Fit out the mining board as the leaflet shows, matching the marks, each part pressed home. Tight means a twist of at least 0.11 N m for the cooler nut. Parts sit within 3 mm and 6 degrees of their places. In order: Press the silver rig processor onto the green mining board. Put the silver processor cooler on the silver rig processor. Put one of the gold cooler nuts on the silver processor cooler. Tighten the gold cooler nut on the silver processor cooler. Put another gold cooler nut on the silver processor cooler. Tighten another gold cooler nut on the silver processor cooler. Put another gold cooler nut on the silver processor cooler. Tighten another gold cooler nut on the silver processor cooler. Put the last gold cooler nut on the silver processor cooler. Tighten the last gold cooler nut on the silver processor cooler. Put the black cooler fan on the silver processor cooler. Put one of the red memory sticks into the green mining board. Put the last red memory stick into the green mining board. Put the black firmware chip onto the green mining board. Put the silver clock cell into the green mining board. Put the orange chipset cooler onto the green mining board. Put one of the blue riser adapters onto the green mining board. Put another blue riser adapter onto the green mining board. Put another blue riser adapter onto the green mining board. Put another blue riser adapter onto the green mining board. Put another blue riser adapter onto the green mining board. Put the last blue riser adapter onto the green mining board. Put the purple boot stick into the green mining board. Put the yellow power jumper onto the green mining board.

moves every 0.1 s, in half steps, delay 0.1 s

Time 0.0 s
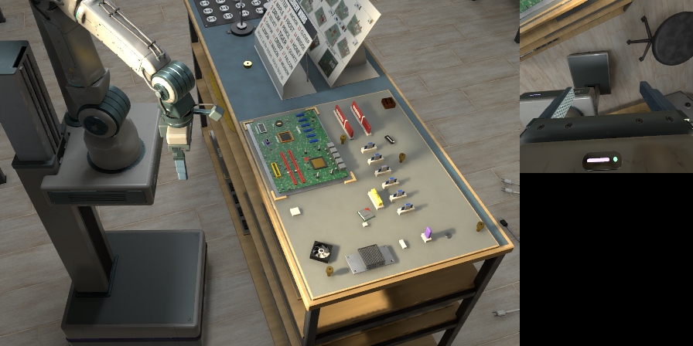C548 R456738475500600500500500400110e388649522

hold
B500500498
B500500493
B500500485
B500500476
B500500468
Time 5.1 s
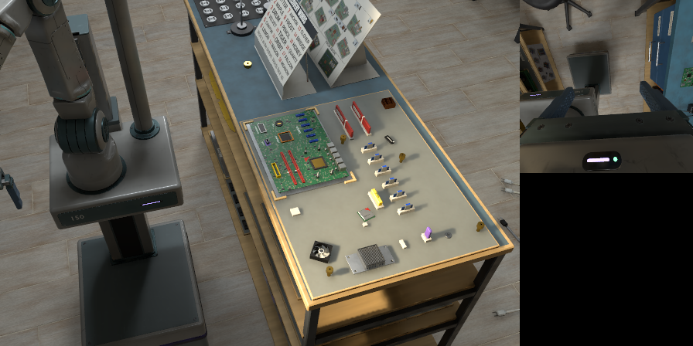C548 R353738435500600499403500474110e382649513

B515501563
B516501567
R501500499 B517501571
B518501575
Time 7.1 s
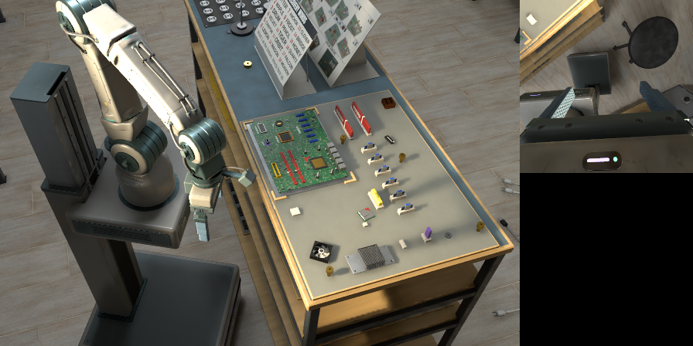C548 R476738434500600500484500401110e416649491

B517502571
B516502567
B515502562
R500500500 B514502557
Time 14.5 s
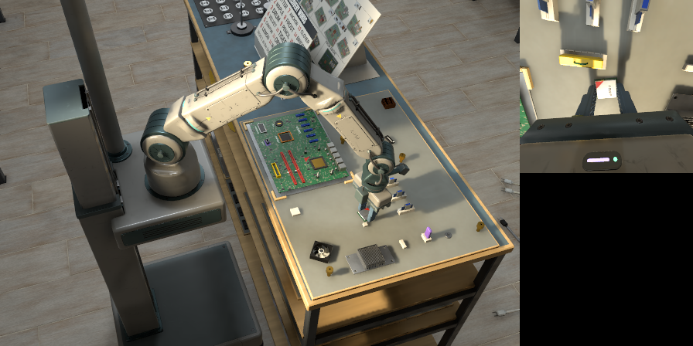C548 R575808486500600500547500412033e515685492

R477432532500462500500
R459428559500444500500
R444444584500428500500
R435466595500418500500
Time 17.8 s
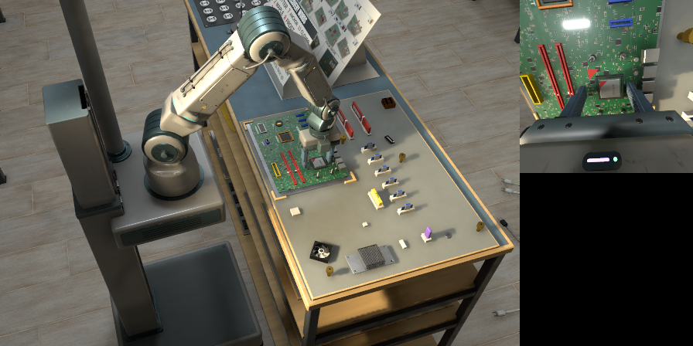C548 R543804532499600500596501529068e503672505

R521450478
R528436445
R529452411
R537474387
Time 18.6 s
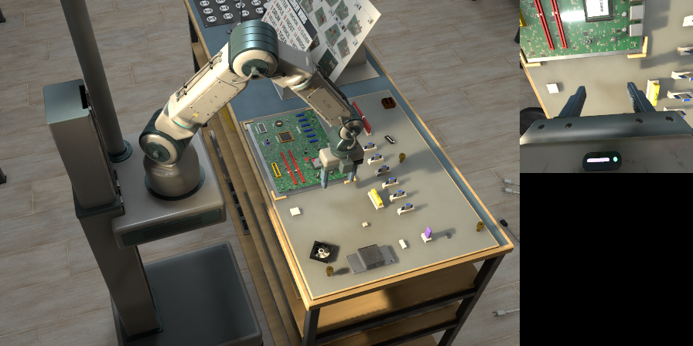C548 R556792499500600500596500529069e497668487

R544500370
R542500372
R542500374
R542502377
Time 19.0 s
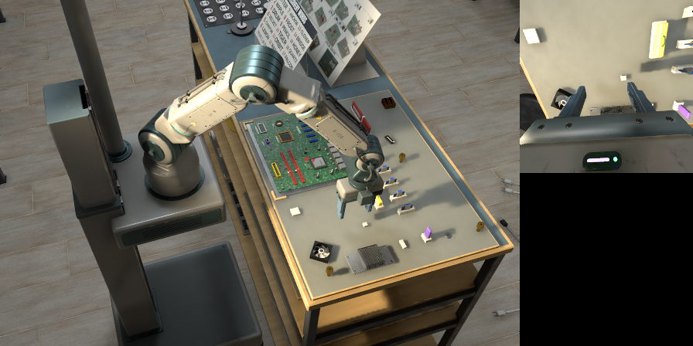C548 R564792472500600500596500528069e499673473

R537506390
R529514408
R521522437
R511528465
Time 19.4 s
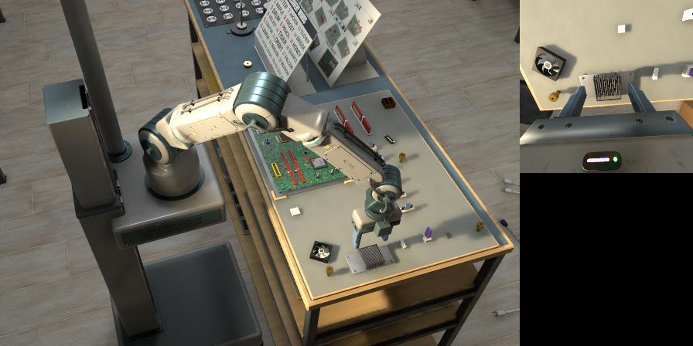C548 R572794451500600500596500528069e502681462

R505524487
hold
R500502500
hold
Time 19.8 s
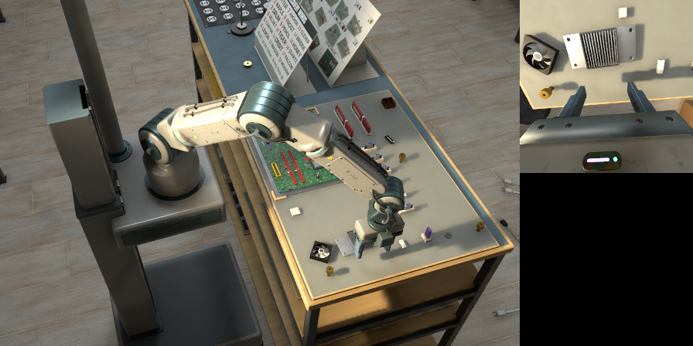C548 R573798448500600500596500528069e504685459

hold
hold
R495490518500498500500
R487480539500496500500
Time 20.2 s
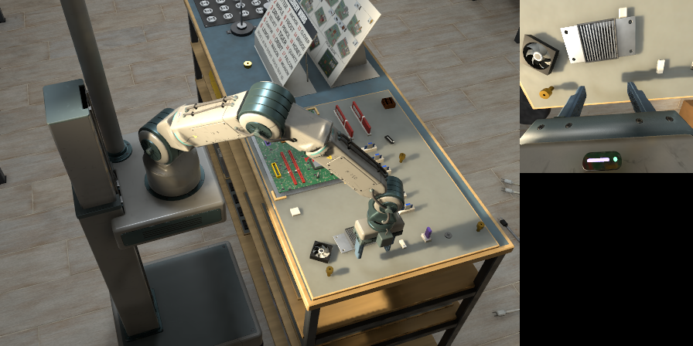C548 R572798448500600500596500528069e504685459

R476484563500494500500
R471496572500494500500
R478510558500494500500
R488518538
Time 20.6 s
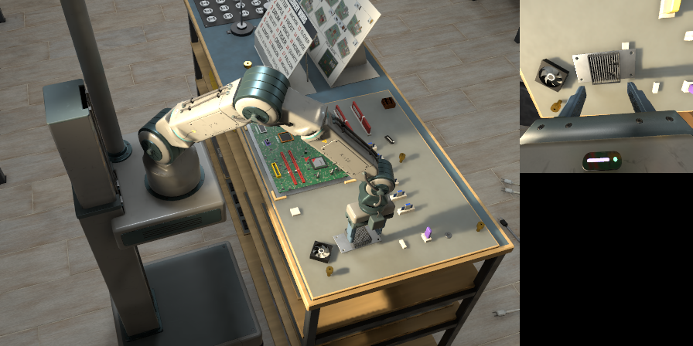C548 R568796461501600500595500532069e501680465

R495516515
R497506506
hold
hold
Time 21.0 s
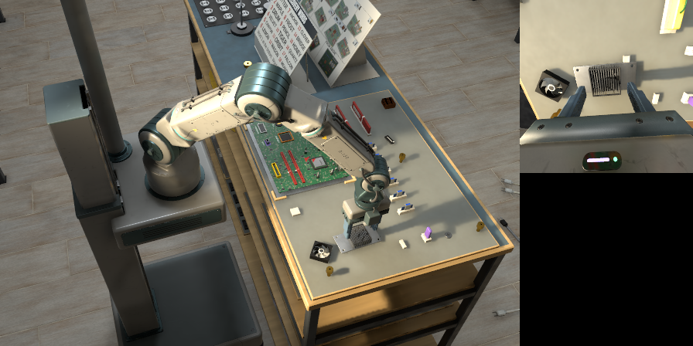C548 R567798464501600499594500533069e502679467

R499514501
R497528506
R497534506
R500530503
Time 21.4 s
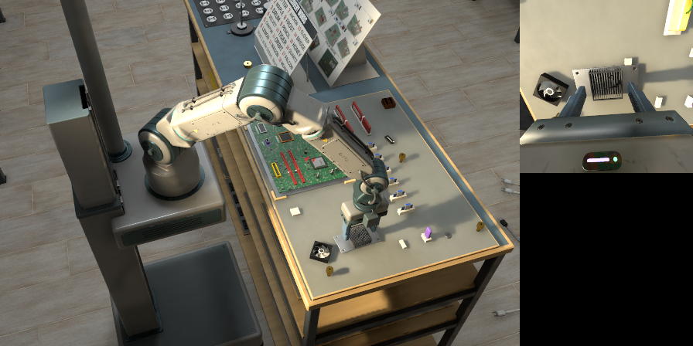C548 R566803465500600500594500533069e504681466

R500522500
R500514500
R500506500
hold
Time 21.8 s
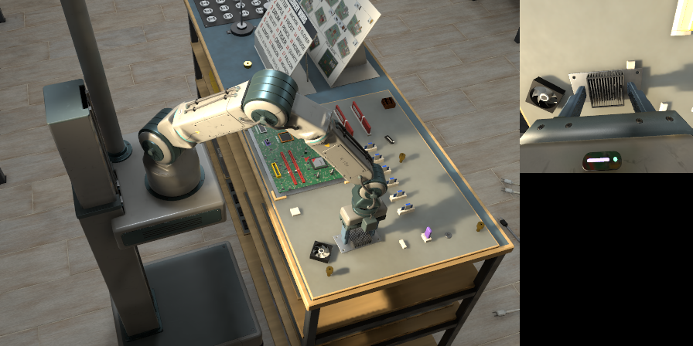C548 R566806465500600500594500533069e506683466

hold
hold
R500500500500500500478
hold
hold
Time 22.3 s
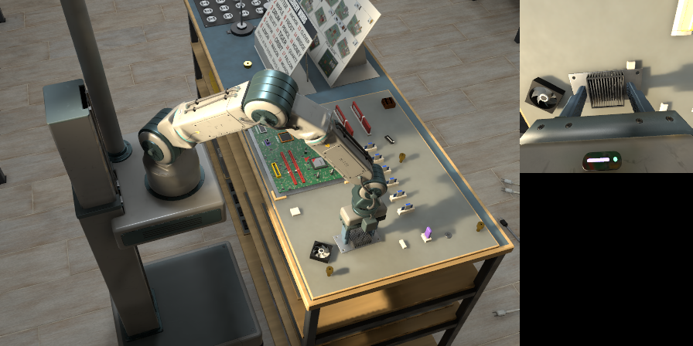C548 R566806465501600500594500533054e506683466

hold
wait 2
R498476504500506500490
R497452511500516500500
R489430535500534500500
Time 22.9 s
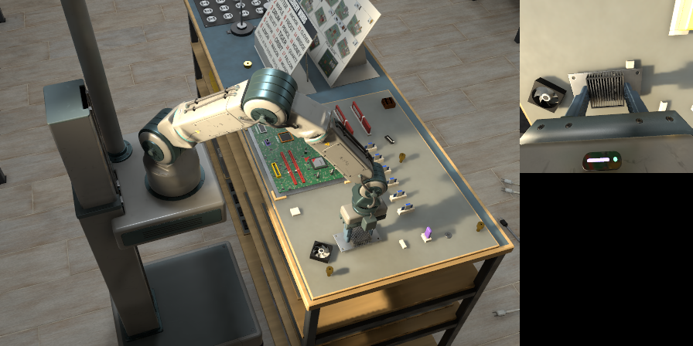C548 R566802466500600500596500528055e504680468

R479424563500550500500
R469438594500566500500
R464458615501578501500
R462480622501584501500
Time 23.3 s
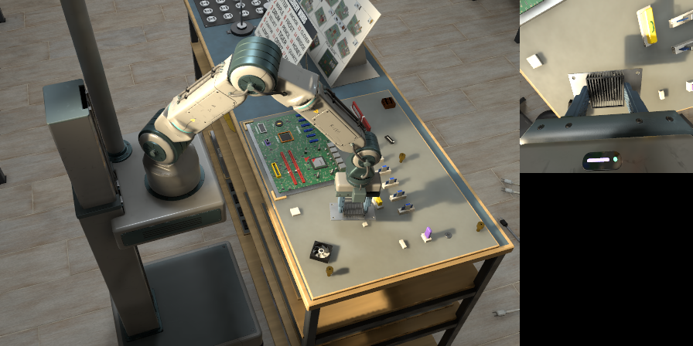C548 R561790480501600500600499492055e498671477

R461490620501584501500
R460496619500584500500
R461498620499584501500
R461500623499582501500
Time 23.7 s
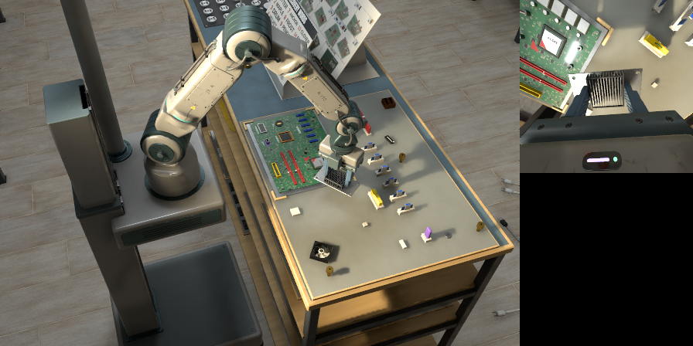C548 R553788505501600500578499437055e494665495

R461502620501578501500
R466510605501564501500
R474522581500546500500
R484532547500528500500
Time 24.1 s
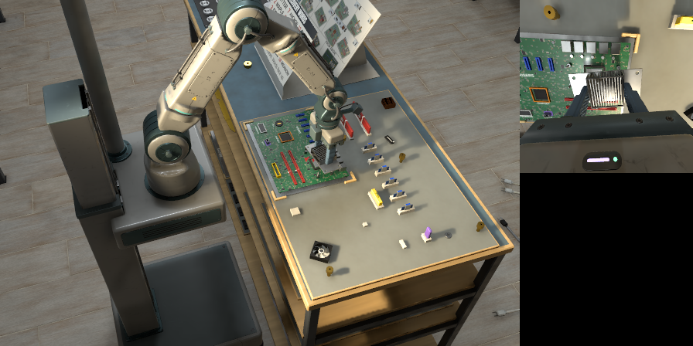C548 R546790528500600500538500408055e491664511

R494532520500514500500
R500520503
hold
R500500500501500499500
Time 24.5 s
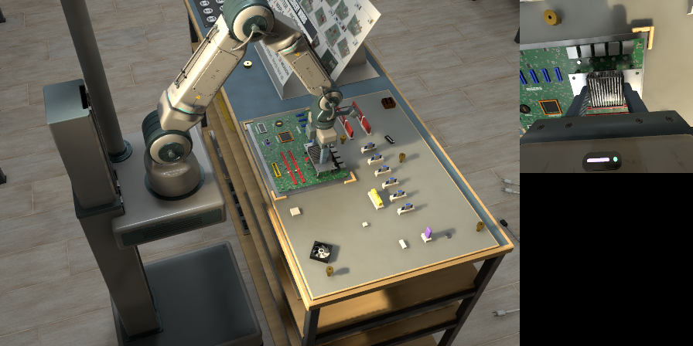C548 R545795532500600500529500404055e494666516

R499498499
hold
hold
R500502500
R500504500
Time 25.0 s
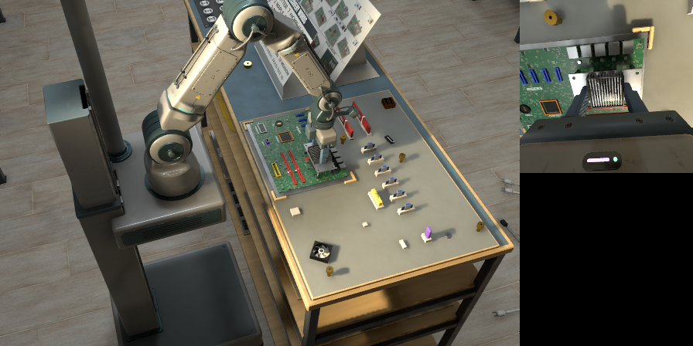C548 R544795532501600500529500404055e494666516

R500506500
R499508501
R500510500
R500510500
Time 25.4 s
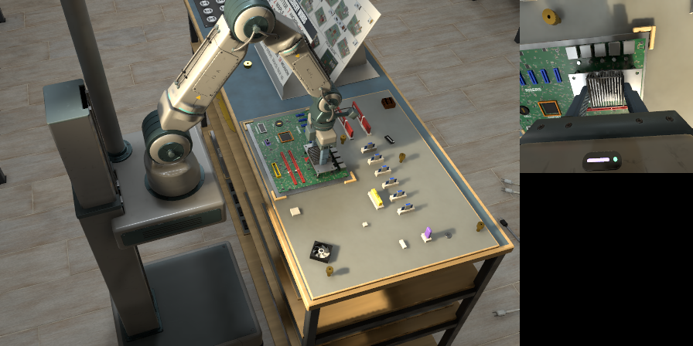C548 R544797533501600500529500404055e495667517

R500510500
R500510500
R500510500
R500510500
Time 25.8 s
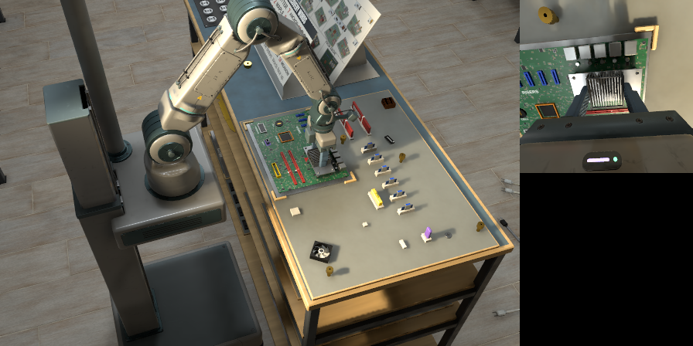C548 R544799533501600500529500404055e496668517

R500508500
R500504500
R500500500
R500498500
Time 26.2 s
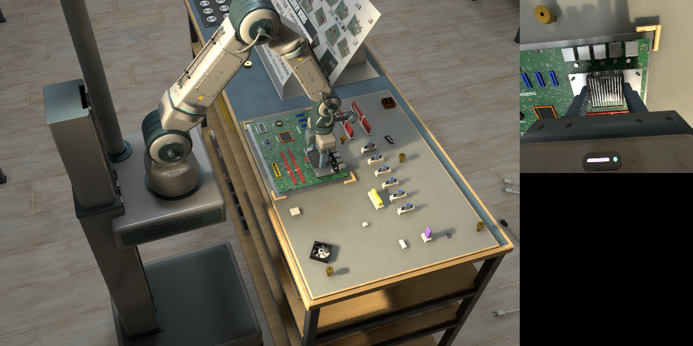C548 R544801533501600500529500404055e497669517

hold
hold
R500500500500500500510
hold
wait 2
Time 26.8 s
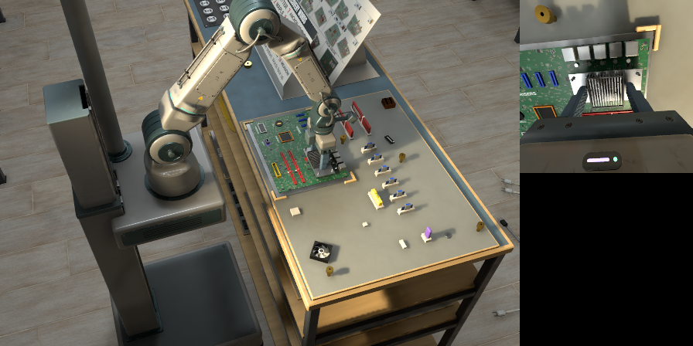C548 R544801533501600500529500404065e497669517

R500488500
R500470500500498500500
R509452510500482500500
R523440528500456500500
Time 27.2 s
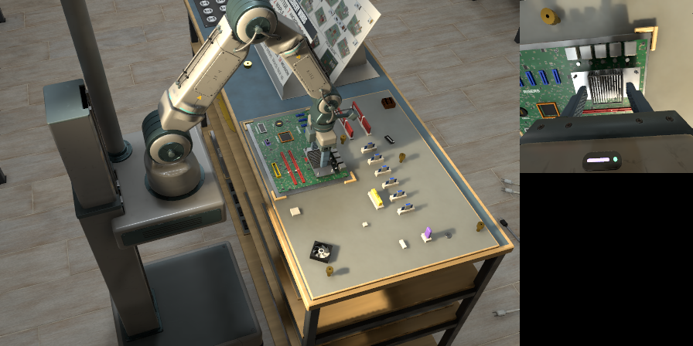C548 R545795533501600500533500406065e494666516

R545448549500428500500
R558468566500410500500
R565492574500402500500
R563506572500404500500
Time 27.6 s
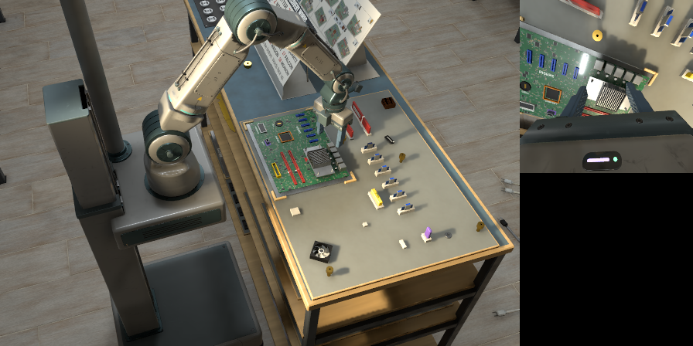C548 R554788544501600500574500433065e495667515

R555520563500414500500
R546534553500430500500
R531542534501448499500
R515538516501468499500
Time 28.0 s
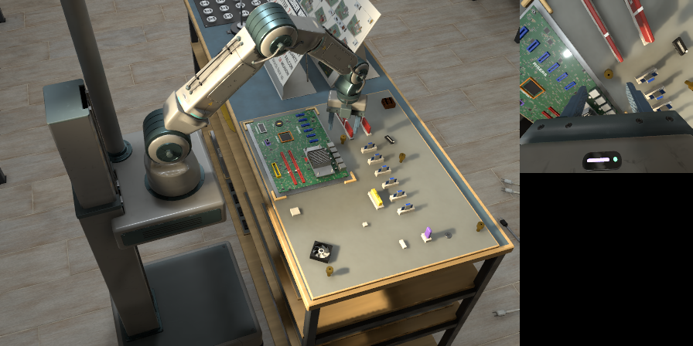C548 R565793556500600500599500484065e507677518

R504524504501484499500
R501512501
hold
hold
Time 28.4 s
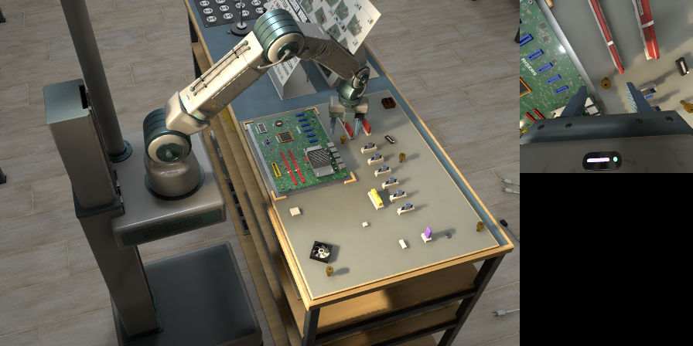C548 R566797557501600500600500495065e511682518

hold
R497510500500500500465
R497518500
R497524500
R500522500
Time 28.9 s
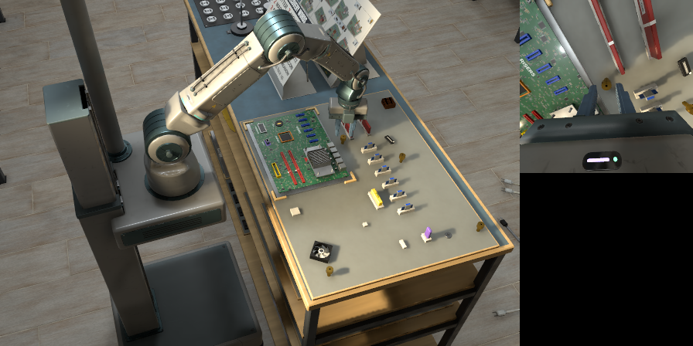C548 R565800557500600500600500495030e512683519

R500516500
R501510501
hold
hold
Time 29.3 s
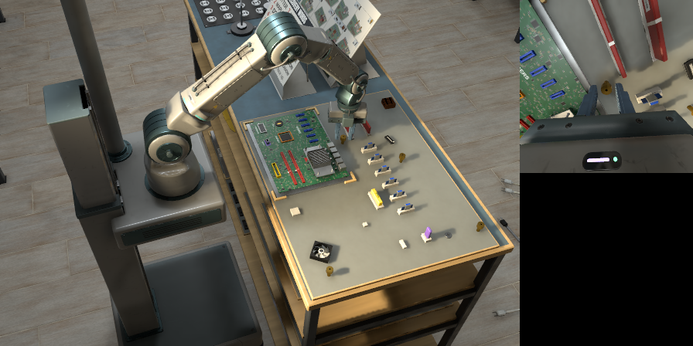C548 R565803557501600500600500495030e513684519

hold
R499500499500500500482
hold
R500500500
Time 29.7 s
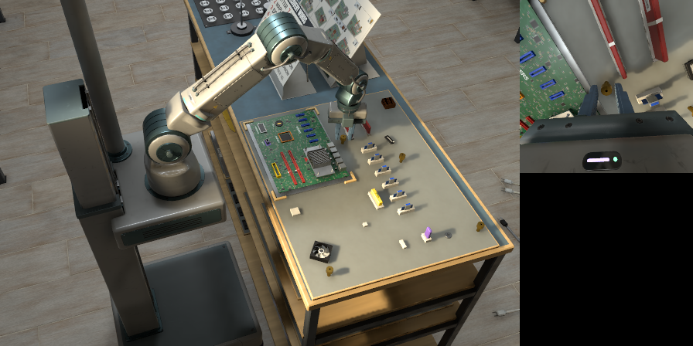C548 R565803557501600500600499495016e513684519

hold
hold
R500500500500500500494
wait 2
R500484500500486500500
R499468499500468500500
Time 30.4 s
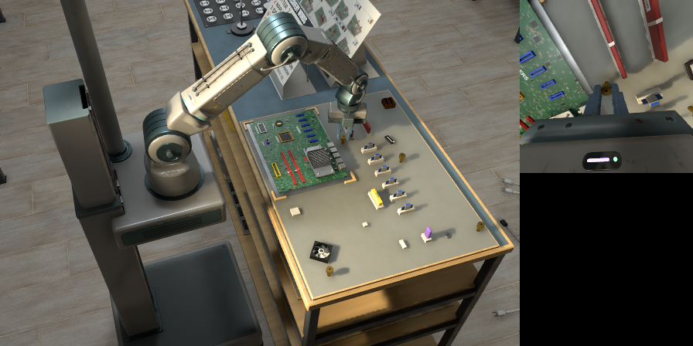C548 R565803557500600500600500495016e513684519

R494456497499442499500
R493452495500418500500
R488452492499400501500
R481456488500392500500
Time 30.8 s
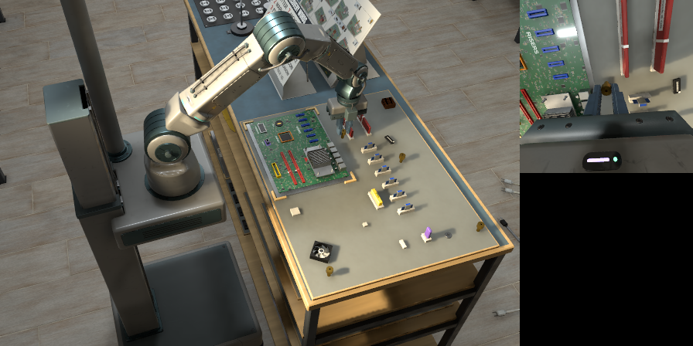C548 R564795557501600500595499533016e511681514

R471466486500388500500
R465474483500388500500
R463484480501388501500
R460492477500388503500
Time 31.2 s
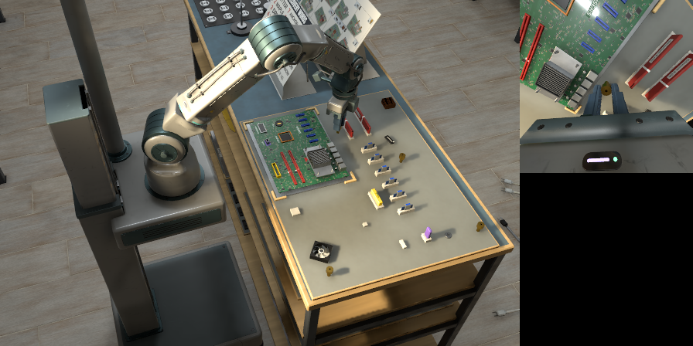C548 R559788554501600499544500590016e508677505

R457500477499388501500
R457502477500392500500
R458506478501406501500
R465512480501424501500
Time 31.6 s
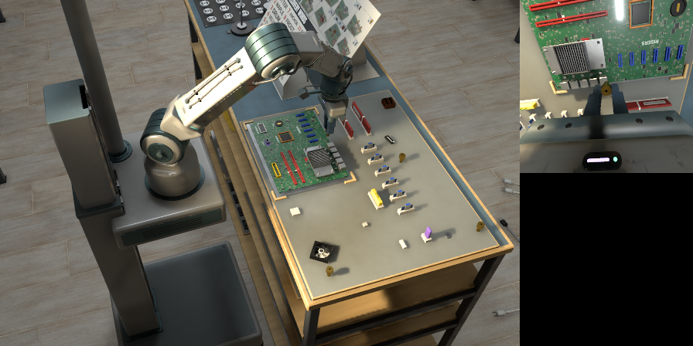C548 R551787550501600499467501594016e507675495

R479522489500450500500
R490526495500474500500
R497518500500490500500
hold
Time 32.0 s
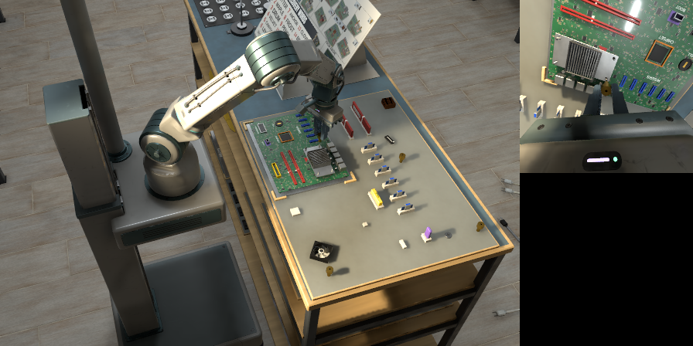C548 R546791547501600500433501575016e508677490

hold
hold
R501502499497500500500
R501506499
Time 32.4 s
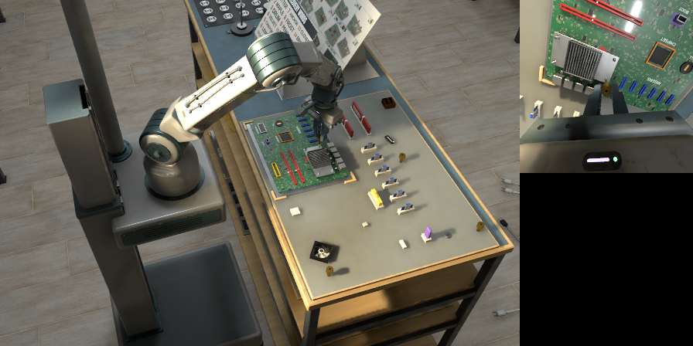C548 R546792547501600500432501574016e508677490

R500508500
R500508500
R500510500
R500510500
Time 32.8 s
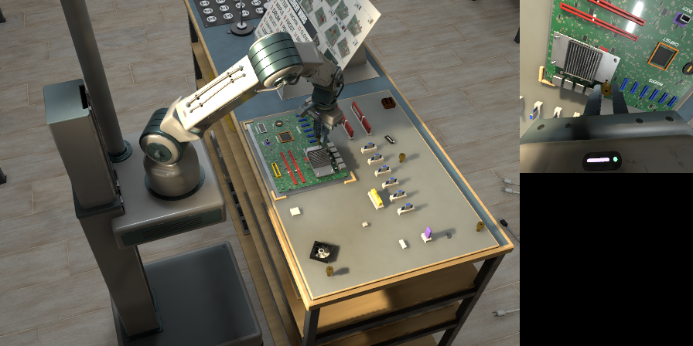C548 R546793547501600498432502574016e509678491

R500512500
R500510500
R500506500
R500502500499500499500
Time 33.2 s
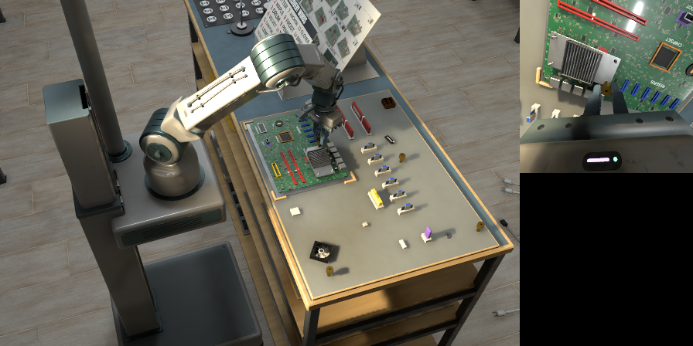C548 R546796547501600498432502574016e510679492

hold
hold
R500500500503538500490
R499498499503578500500
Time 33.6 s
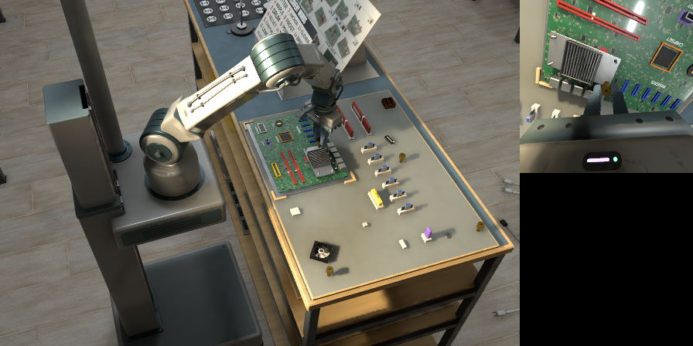C548 R546796547501600498432502574016e510679492

R499498499503608500500
R499498499500618500500
R499498499500624500500
R499498499500626500500
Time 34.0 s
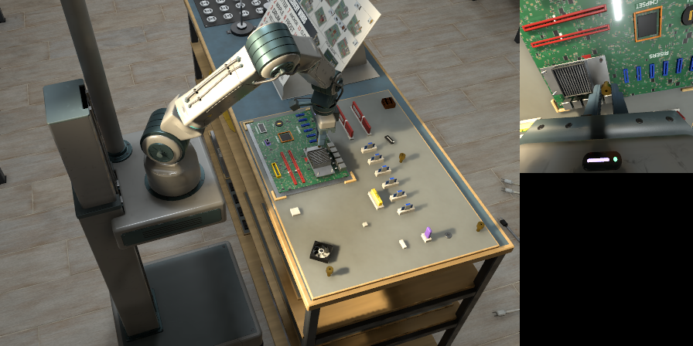C548 R546796547501600500493500600016e507675498

R499498499500626500500
R500498500500626500500
R500498500499624499500
R500498500499624499500
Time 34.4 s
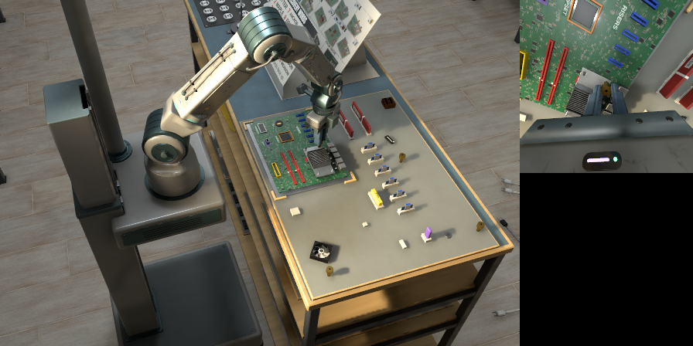C548 R546796547501600500581499559016e502671509

R500498500500624500500
R500498500500626500500
R500498500500626500500
R500498500500626500500
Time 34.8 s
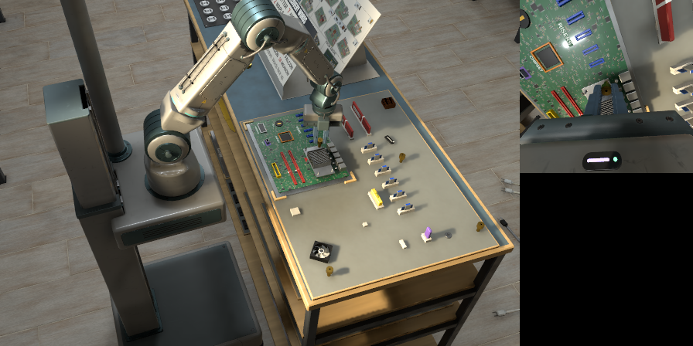C548 R546796547501600500599499486016e499669515

R500500500500624500500
R500500500500624500500
R500500500500624500500
R500500500500624500500
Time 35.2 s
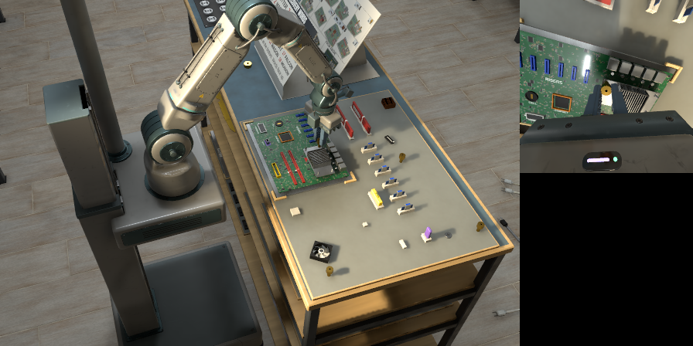C548 R546796547501600500551500414016e495669523

R500500500500624500500
R500500500500626500500
R501500499500626500500
R500500497500624500500
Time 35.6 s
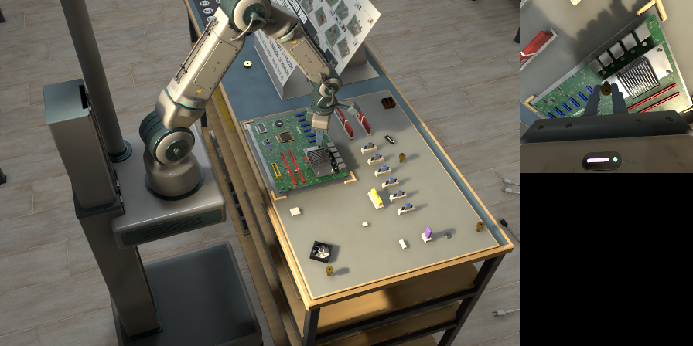C548 R546796547501600500466500406016e492669531

R500500497500624500500
R500500497499624499500
R499500499497624500500
R499500499499626501500
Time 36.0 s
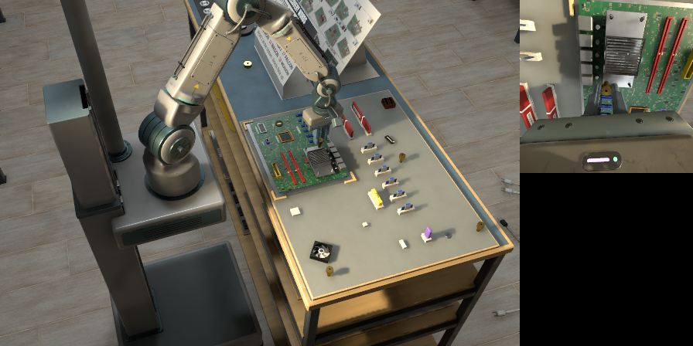C548 R546796547501600500406501467016e488671539

R499500499500626500500
R499500499500624500500
R499500499499624499500
R499500499499624499500
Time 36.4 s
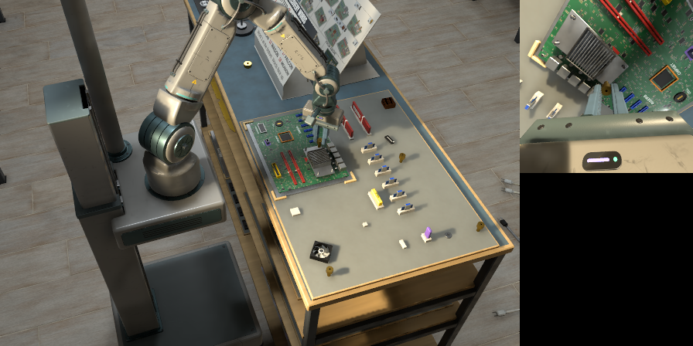C548 R546796547501600500415500553016e485674548

R499500499499626501500
R499500499499618501500
R499500499499584499500
R499500499499544499500
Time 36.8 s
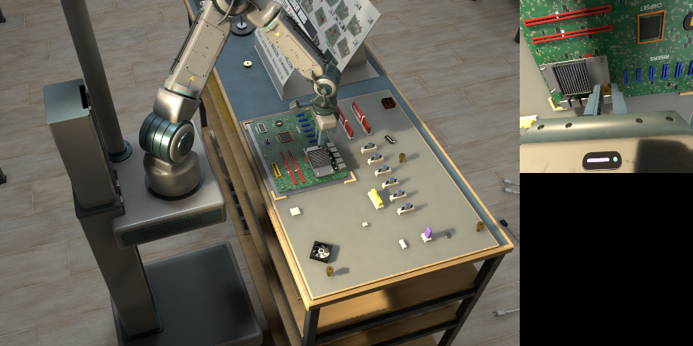C548 R546796547500600500494500600016e480679558

R499500499499516501500
hold
hold
R499500499500500500511
